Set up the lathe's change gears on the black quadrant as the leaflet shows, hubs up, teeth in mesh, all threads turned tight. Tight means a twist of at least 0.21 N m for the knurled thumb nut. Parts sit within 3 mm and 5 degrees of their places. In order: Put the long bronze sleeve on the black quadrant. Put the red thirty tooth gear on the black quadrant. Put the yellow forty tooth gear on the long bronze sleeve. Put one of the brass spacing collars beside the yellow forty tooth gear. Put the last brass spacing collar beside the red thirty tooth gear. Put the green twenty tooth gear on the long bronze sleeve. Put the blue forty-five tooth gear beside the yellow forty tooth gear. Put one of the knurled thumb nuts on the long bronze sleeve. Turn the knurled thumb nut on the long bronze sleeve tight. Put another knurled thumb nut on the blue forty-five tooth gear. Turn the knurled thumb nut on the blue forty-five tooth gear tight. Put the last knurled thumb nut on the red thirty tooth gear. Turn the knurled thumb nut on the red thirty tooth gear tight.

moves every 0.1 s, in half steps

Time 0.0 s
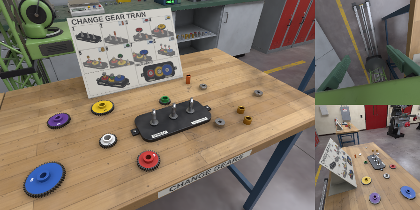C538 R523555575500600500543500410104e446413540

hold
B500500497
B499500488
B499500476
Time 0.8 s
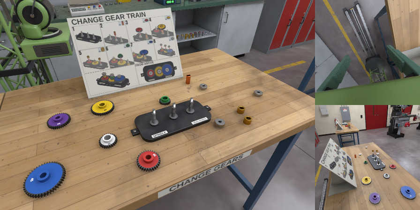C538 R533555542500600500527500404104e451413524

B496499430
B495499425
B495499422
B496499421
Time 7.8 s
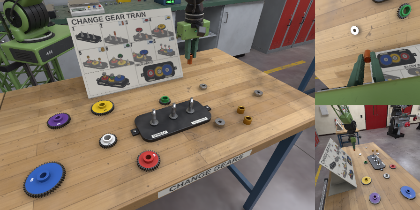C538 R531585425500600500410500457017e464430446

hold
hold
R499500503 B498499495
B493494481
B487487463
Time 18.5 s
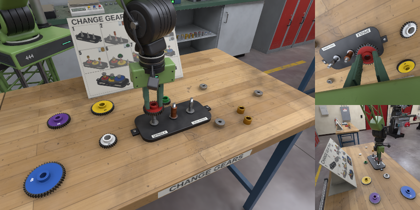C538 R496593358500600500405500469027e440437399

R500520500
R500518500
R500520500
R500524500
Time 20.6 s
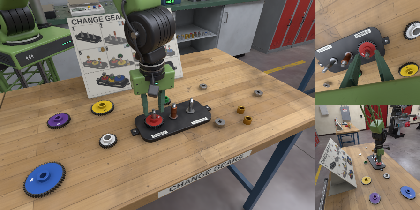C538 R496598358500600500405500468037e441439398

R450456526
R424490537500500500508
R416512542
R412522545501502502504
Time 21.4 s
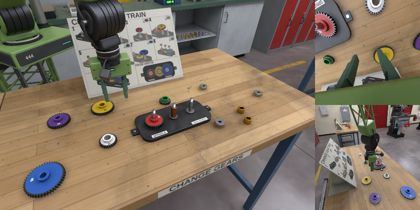C538 R463597375500600500405500469050e428426402

R421526539
R436526530
R459526521
R478520514
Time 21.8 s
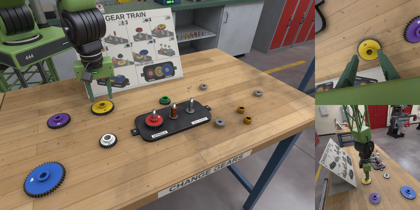C538 R450601381500600500405500469050e427427400

hold
R498502501
hold
hold
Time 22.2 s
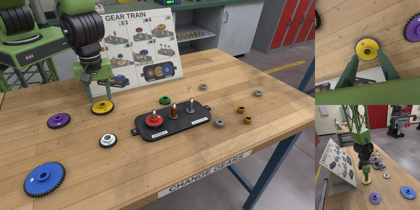C538 R448603382500600500405500469050e428427399

R500520500500498500489
R499538498
R499540498500500500500
R500526500
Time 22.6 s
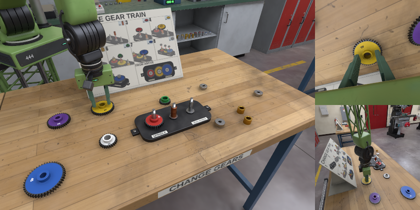C538 R448609382500600500405500468039e431432396

R501514502
R500506500
hold
R500500500500500500460
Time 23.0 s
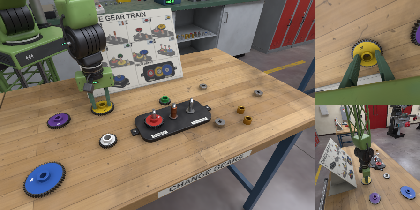C538 R448611382500600500405500468039e432434395

hold
hold
hold
hold
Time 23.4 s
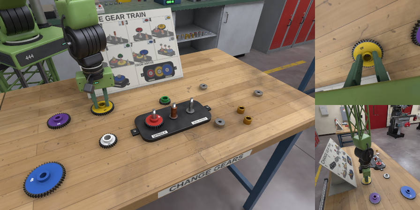C538 R448611382500600500405500468027e433434395

hold
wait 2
R500482500
R503462498
R520438495
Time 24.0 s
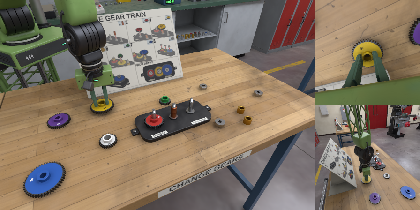C538 R449608382500600500405500468027e430431397

R543428490
R571440482500498500500
R591460477
R604476471500498500500
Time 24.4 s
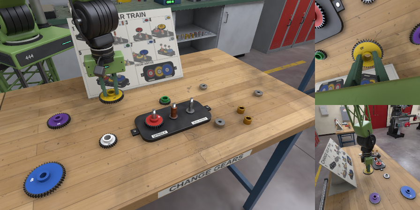C538 R460596379500600500405500468027e428425404

R605476473500496500500
R605476473
R605476473499498498500
R605476473499498498500
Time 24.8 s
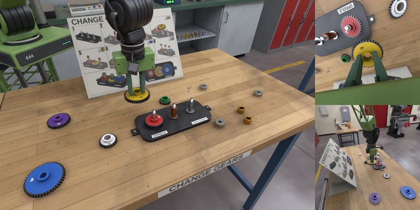C538 R485591372499600500406500466027e435429407

R604478474499498498500
R602486475499498498500
R593496476
R567510480500498500500
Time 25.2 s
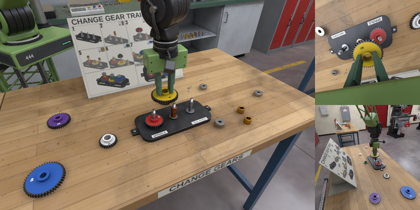C538 R507588367500600500406500465026e444436407

R539520490
R515516498
hold
hold
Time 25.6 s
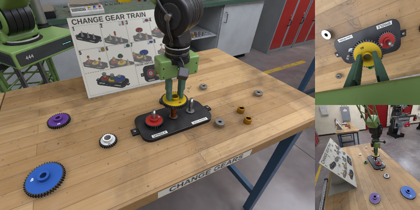C538 R512591366499600500407500464026e448441406

hold
R500508500500496500500
R500518500500494500500
R502522499
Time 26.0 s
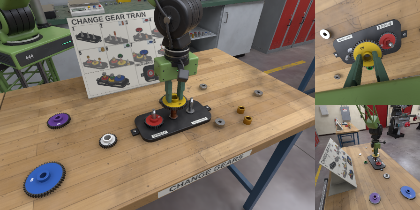C538 R512593366500600500407500462026e448442405

R500518500
R500516500
R500518500
R500522500
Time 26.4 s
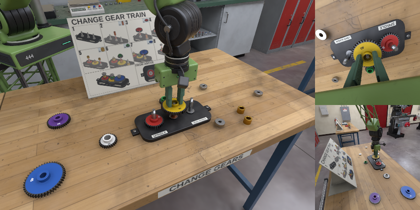C538 R512597365500600500408500461026e450445404

R498526501
R500528500
R500526500
R500522500
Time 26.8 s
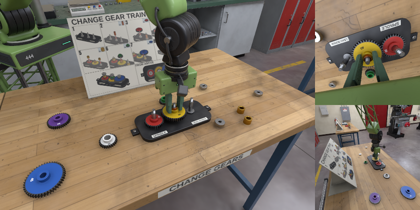C538 R512604365500600500408500461026e453448402

R500516500
R500508500
hold
hold
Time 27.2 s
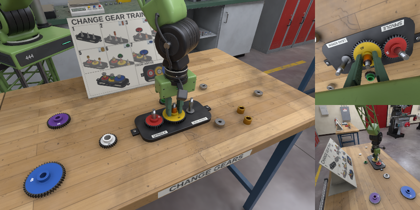C538 R512606365500600500408500461026e454450402

R500502500500500500510
hold
hold
hold
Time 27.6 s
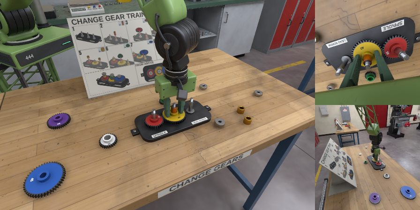C538 R512606365500600500408500461037e454450402

R500488500
R500466500
R501438502
R506416501
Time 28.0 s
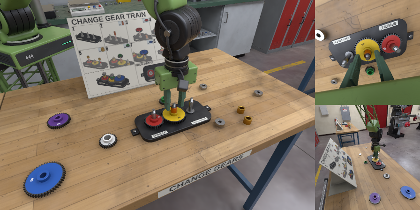C538 R512597366500600500408500461037e451446404

R529426506500500500503
R567464510
R597502516500500500505
R605520518
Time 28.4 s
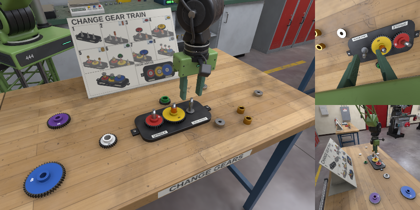C538 R525590367500600500408500461044e453445408

R606522519500500500503
R608526518
R607526517
R605524518
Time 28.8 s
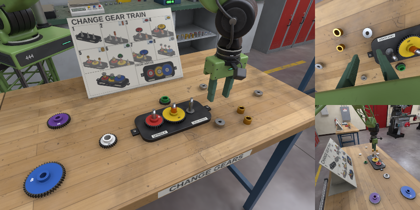C538 R550596372499600500408499461047e466460411

R602526517
R598530517
R579530515
R555528509
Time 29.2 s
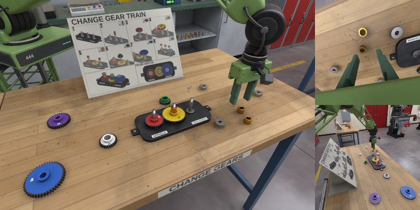C538 R569602375499600500408499461047e478476414

R528520504
R511510503
R503502501
hold
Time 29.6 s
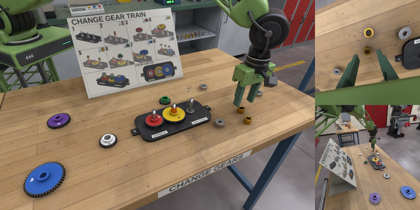C538 R571603376500600500408500461047e480480414

hold
R500520500500500500488
R500538500
R500542500
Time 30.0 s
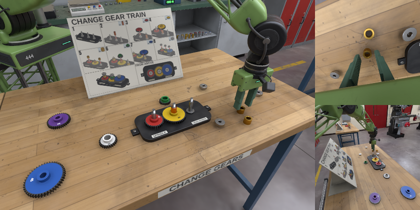C538 R571609376499600500408500461035e481483414

R500526500
R500512500
hold
hold
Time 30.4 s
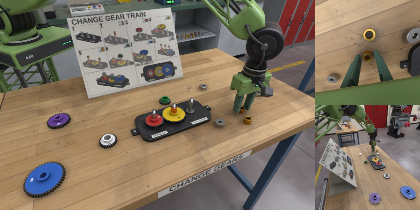C538 R571611376500600500408500461035e482485414

R500498500500500500465
R500500500
hold
hold
